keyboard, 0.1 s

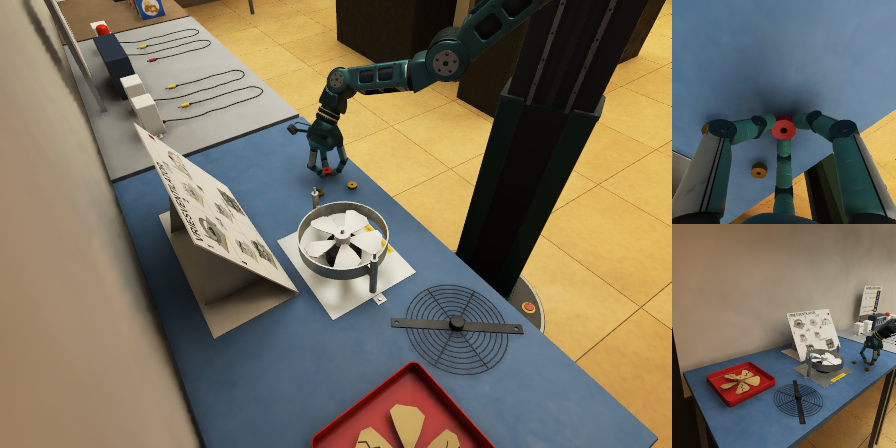R -52 698 880, 0 100 0, 72 0 69, 24, tips 0 -20 152, 18 10 152, -17 10 152. Base. Camera 717, -3 72 69, 100 4 0

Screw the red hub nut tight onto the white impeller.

> d1 r7 s4 q3 x15
